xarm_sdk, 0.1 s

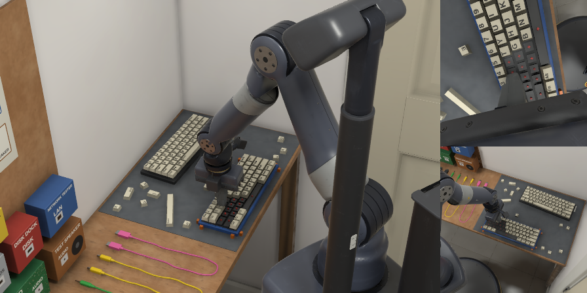R 448 83 41, 8 -11 -99, -84 -55 -1, 0. Base. Camera -745 835 1252, 68 -43 -59, -54 -84 -2
arm.set_servo_cartesian([448.1, 83.1, 41.3, -179.6, -8.1, -56.7])
arm.set_gripper_position(0)
base.move(0.0, 0.0, 0.0)

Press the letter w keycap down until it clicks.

arm.set_servo_cartesian([450.1, 82.4, 43.4, -180.1, -8.3, -56.6])
arm.set_gripper_position(216)
base.move(0.2, 0.1, 0.0)
